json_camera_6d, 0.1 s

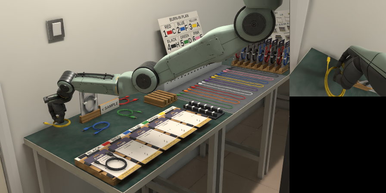R -393 115 1511, 1 91 41, -60 -32 73, 0, tips 22 44 128, 25 66 130, 8 54 76, -13 52 67. Base. Camera 679, -4 -93 -37
{"arm": {"position": [-0.393, 0.115, 1.511], "rotation": [-0.800, 0.252, -0.544, -0.600, -0.324, 0.731], "gripper": 0.000, "thumb": [0.022, 0.044, 0.128], "index": [0.025, 0.066, 0.130], "middle": [0.008, 0.054, 0.076], "ring": [-0.013, 0.052, 0.067]}, "base": [0.000, 0.000, 0.000]}

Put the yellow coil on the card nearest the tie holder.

{"arm": {"position": [-0.394, 0.097, 1.504], "rotation": [-0.800, 0.252, -0.544, -0.600, -0.324, 0.732], "gripper": 0.001, "thumb": [0.024, 0.053, 0.123], "index": [0.027, 0.057, 0.124], "middle": [0.008, 0.054, 0.076], "ring": [-0.013, 0.052, 0.067]}, "base": [0.000, 0.000, -0.001]}
